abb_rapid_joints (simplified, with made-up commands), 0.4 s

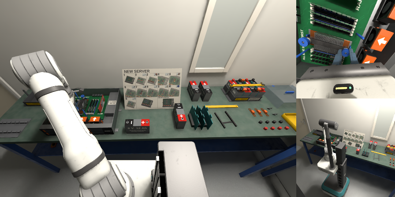R joints 53 45 90 0 46 104, 423 -475 78, 0 0 -100, -39 92 0, 23. Torso joints 555. Base. Head -90 46. Camera -76 69 737, 0 -70 -72, -100 0 0
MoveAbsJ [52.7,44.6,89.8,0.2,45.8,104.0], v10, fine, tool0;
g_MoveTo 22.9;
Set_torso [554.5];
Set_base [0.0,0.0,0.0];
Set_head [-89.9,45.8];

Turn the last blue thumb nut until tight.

MoveAbsJ [52.7,44.5,89.8,0.3,45.8,121.0], v10, fine, tool0;
g_MoveTo 0.2;
